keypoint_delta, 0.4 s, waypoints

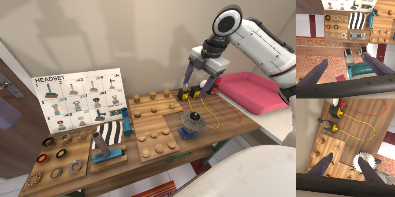R 213 265 397, 0 98 21, 45 18 -87, 90. L -244 100 52, 0 100 0, 89 0 46, 128. Base. Camera 484, 0 64 77, 100 0 0

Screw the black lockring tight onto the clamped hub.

done
